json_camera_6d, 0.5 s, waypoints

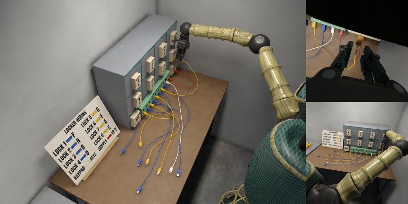R 202 -344 1817, -10 67 74, 46 -63 63, 32. Base. Camera 1265, 0 -71 -71
{"arm": {"position": [0.202, -0.344, 1.817], "rotation": [-0.884, -0.403, 0.239, 0.456, -0.627, 0.631], "gripper": 0.032}, "base": [0.000, 0.000, 0.000]}

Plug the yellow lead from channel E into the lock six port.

{"arm": {"position": [0.275, -0.326, 1.753], "rotation": [-0.891, -0.391, 0.230, 0.443, -0.644, 0.623], "gripper": 0.032}, "base": [0.000, 0.000, 0.000]}
